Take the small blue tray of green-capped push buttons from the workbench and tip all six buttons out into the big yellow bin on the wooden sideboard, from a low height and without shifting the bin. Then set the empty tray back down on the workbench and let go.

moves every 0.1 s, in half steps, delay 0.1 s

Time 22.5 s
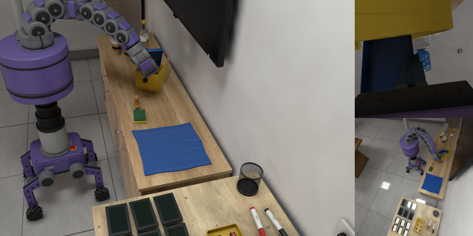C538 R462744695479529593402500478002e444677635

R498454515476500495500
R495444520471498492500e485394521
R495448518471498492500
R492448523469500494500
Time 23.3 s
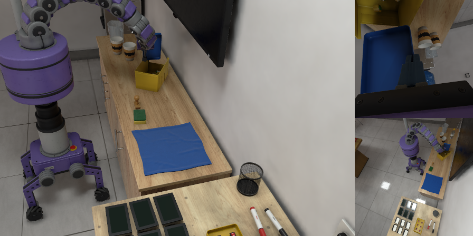C538 R461724701484566574402500478002e438633637

R511450411471498494500
R512458399471498494500
R516466391471498494500
R515476389471498494500
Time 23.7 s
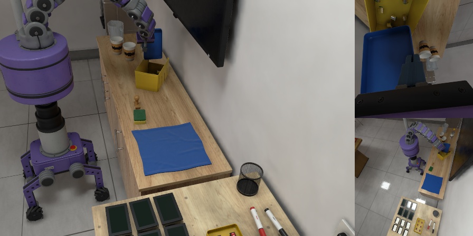C538 R464714681488581558403502477002e435617629

R515488387469500494500
R514494385469500494500
R515498387471498494500
R515502387471498494500
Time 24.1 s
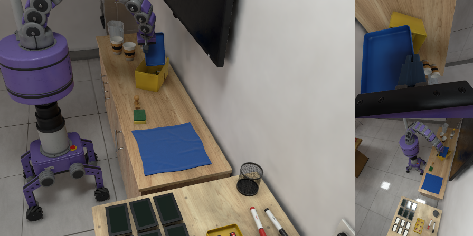C538 R469712654493593536403502477002e434609623

R514506385469500494500
R513506388469498494500
R513506388471498492500
R515508387471498492500
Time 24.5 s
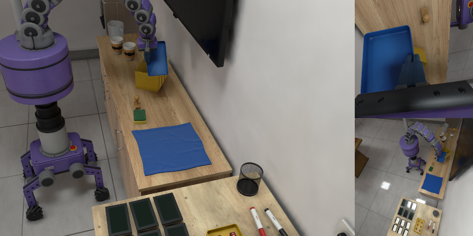C538 R472713632497598518403501476002e433607618

R513508388471498494500
R513510388471500494500
R513510388471500494500
R513512388471500494500
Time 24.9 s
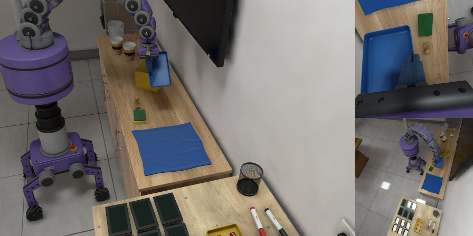C538 R477715605503600495403502475002e435608613

R513512390471498494500
R513514390471498494500
R513514390473500493500
R513512390472500491500
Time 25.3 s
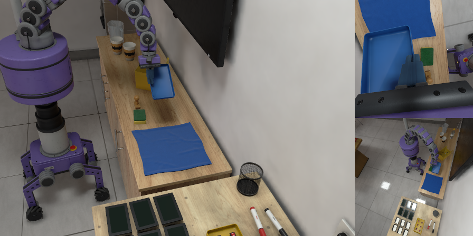C538 R481719580508596475403501474002e437614608

R513512390472498491500
R514514392473498493500
R514514392473500493500
R514514392473500493500
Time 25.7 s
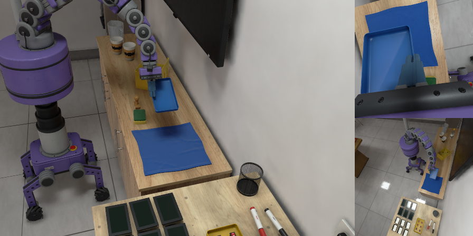C538 R484721559512590459404501473002e439621601

R514514392473498493500
R515516394475498493500
R513516394475500493500e495570449
R510512399475500493500e491572447
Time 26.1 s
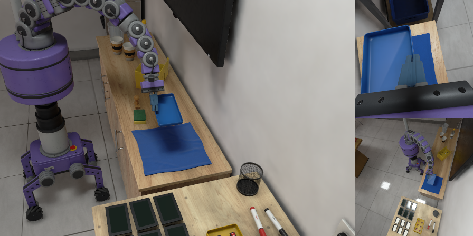C538 R489724532516579441404500473002e440633591

R509512412479498492500
R509508437484498494500
R504504472
R496500495498500499500
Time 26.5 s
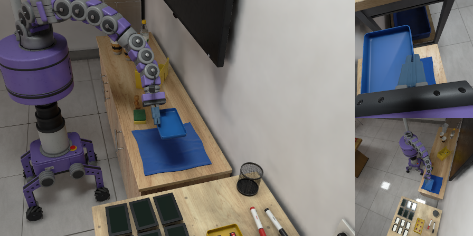C538 R491726519519571432404500472002e438643583

hold
hold
R499500502
hold
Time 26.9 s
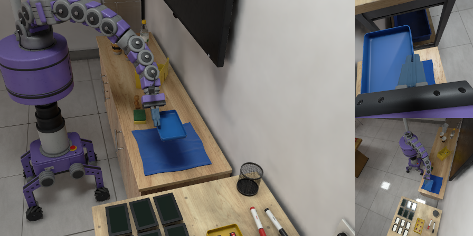C538 R491726518520571432404500472002e438643583

R499500502
hold
R499498502
hold
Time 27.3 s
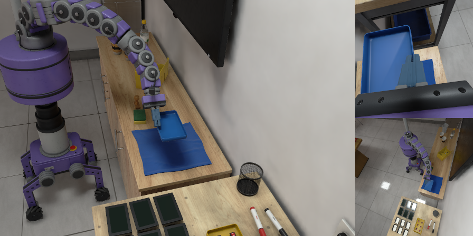C538 R491727519519571432404500472002e438643583

hold
hold
B500495500
B500487500
B499476500
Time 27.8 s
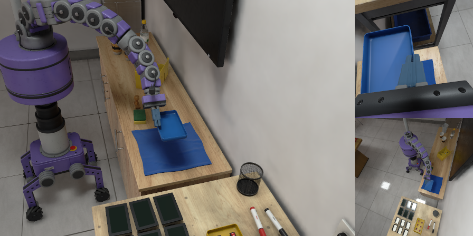C538 R492726517520571432404500472002e439644581

B499466500
B499456500
B499449500
B498443501
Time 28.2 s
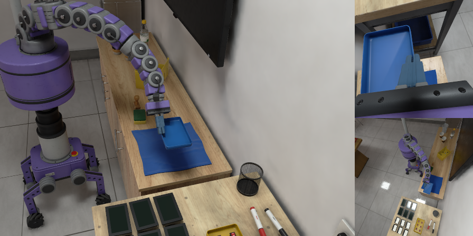C538 R498727500519571432404500472002e446644563

B498439500
B498435500
B498432500
R498496501 B498431500
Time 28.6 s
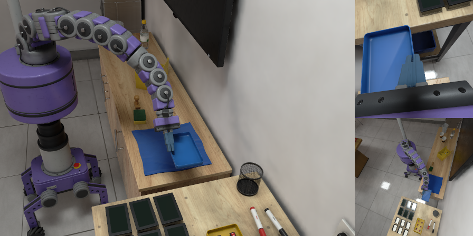C538 R509727474520571432404500472002e456644538

B498433500
B498436500
B499440500
B499445500
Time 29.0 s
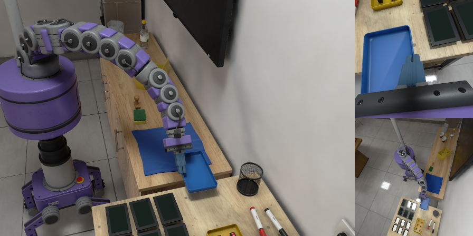C538 R519727447519571432404500472002e466643512

B499452501
B499461501
B499470500
B499480499
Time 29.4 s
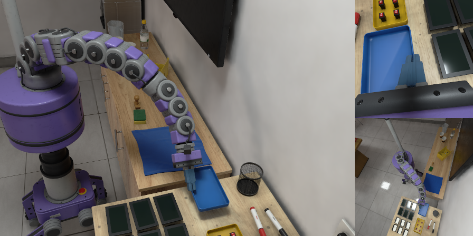C538 R526727431520571432404500472002e472642497

B500490500
hold
hold
hold
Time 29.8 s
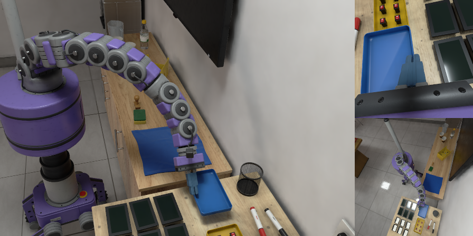C538 R526726430520571432404500472002e473642495

hold
hold
hold
hold
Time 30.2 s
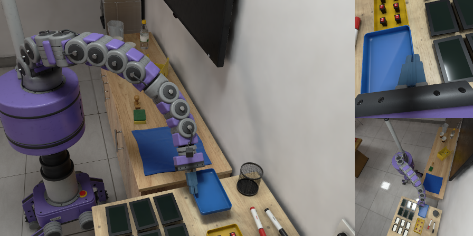C538 R526727430519571432404500472002e473643494

hold
hold
R496508495
R498520486
R498528486
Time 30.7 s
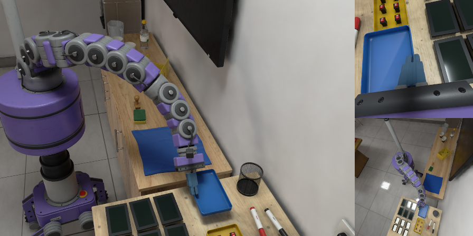C538 R526729429519571432404500472002e473646492

R499528490
R496526495
R495524497
R496518499
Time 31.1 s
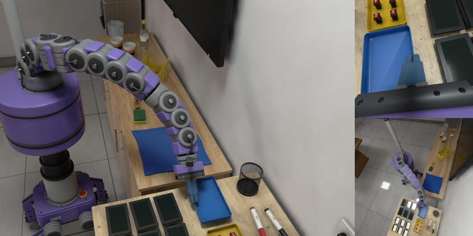C538 R527735426519571432404500472002e473652490

R496514501
R496510501
R496506501500500500513
R497502503
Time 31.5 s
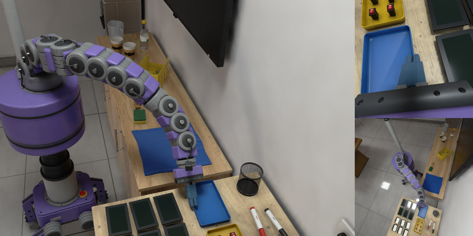C538 R527739426520571432404500472002e473655489

hold
hold
hold
hold
hold
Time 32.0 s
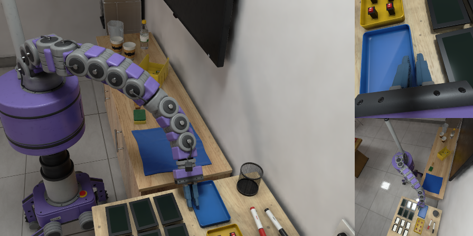C538 R527739426519571432404500472015e473655489

hold
R496494499
R496492499
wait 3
R497478503500500500510
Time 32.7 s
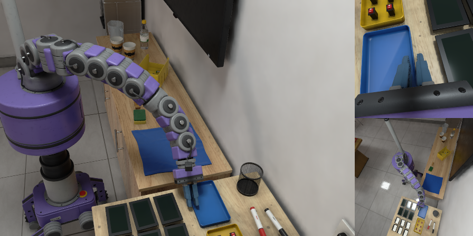C538 R526739426519571432404500472015e473655489

R497456509500500500540
R493440525499500498540
R489430541499500498540
R485426555500500500540
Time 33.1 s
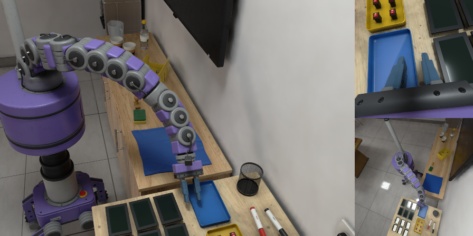C538 R525728431520571432404500472045e473643495

R483424563500500500540
R482432559501502502540
R485444548501502502500
R492466529
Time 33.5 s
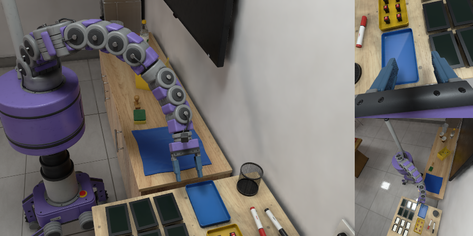C538 R522716442520570432404500472077e472628508

hold
hold
hold
hold
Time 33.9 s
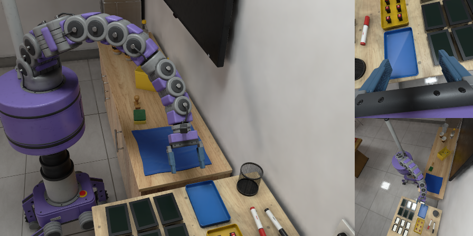C538 R521714444520571432404500472094e472627509

hold
hold
hold
hold
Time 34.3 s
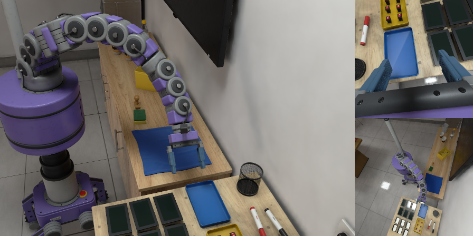C538 R521714444519571432404500472094e472627509

hold
hold
hold
hold
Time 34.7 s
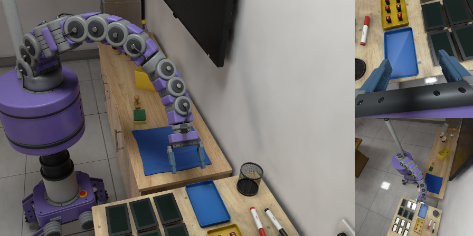C538 R521714444519571432404500472094e472627509

done
